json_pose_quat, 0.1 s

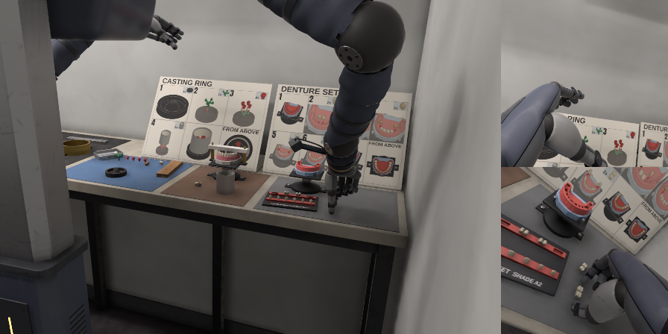R 353 -476 18, 3 0 -100, 99 -10 3, 18, tips 15 23 125, 15 69 126, 6 43 73, -10 41 65, -22 39 60. L 561 36 395, 39 -74 -55, -92 -26 -29, 96, tips 15 12 123, 21 -106 124, 4 -106 125, -13 -107 122, -28 -104 102. Base. Camera -594 -497 410, 92 23 -31, 25 -97 3
{"right": {"position": [0.353, -0.476, 0.018], "rotation": [0.009, 0.742, 0.670, 0.010], "gripper": 0.018, "thumb": [0.015, 0.023, 0.125], "index": [0.015, 0.069, 0.126], "middle": [0.006, 0.043, 0.073], "ring": [-0.010, 0.041, 0.065], "little": [-0.022, 0.039, 0.060]}, "left": {"position": [0.561, 0.036, 0.395], "rotation": [0.170, 0.660, -0.583, 0.442], "gripper": 0.096, "thumb": [0.015, 0.012, 0.123], "index": [0.021, -0.106, 0.124], "middle": [0.004, -0.106, 0.125], "ring": [-0.013, -0.107, 0.122], "little": [-0.028, -0.104, 0.102]}, "base": [0.000, 0.000, 0.000]}

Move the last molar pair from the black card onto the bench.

{"right": {"position": [0.353, -0.476, 0.031], "gripper": 0.019, "thumb": [0.015, 0.024, 0.125], "middle": [0.006, 0.043, 0.074], "ring": [-0.010, 0.040, 0.066], "little": [-0.021, 0.039, 0.060]}}
